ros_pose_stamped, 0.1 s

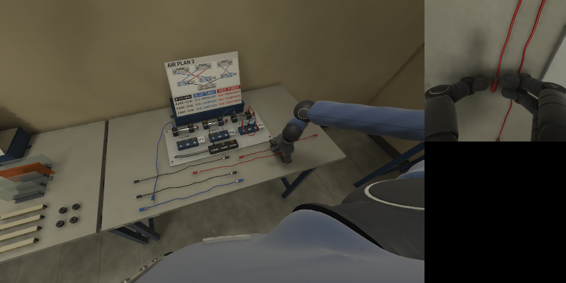R 528 -539 -4, 14 -15 -98, 99 10 13, 24, tips 0 -24 158, 15 23 160, -15 23 160. Base. Head -16 53. Camera 125 -31 830, 57 -16 -80, -28 -96 0
pose: {position: {x: 0.5284, y: -0.5388, z: -0.0044}, orientation: {x: 0.671, y: 0.734, z: -0.009, w: 0.103}}
gripper: {position: 0.0240}
thumb: {thumb_x: 0.0000, thumb_y: -0.0237, thumb_z: 0.1585}
index: {index_x: 0.0152, index_y: 0.0228, index_z: 0.1602}
middle: {middle_x: -0.0152, middle_y: 0.0226, middle_z: 0.1599}
base: {forward: 0.0000, left: 0.0000, turn_left: 0.000}
head: {pan: -0.287, tilt: 0.929}

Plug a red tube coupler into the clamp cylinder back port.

pose: {position: {x: 0.5284, y: -0.5383, z: -0.0102}, orientation: {x: 0.672, y: 0.733, z: -0.009, w: 0.103}}
thumb: {thumb_x: 0.0000, thumb_y: -0.0236, thumb_z: 0.1585}
index: {index_x: 0.0152, index_y: 0.0232, index_z: 0.1602}
middle: {middle_x: -0.0152, middle_y: 0.0228, middle_z: 0.1602}
head: {pan: -0.286, tilt: 0.929}
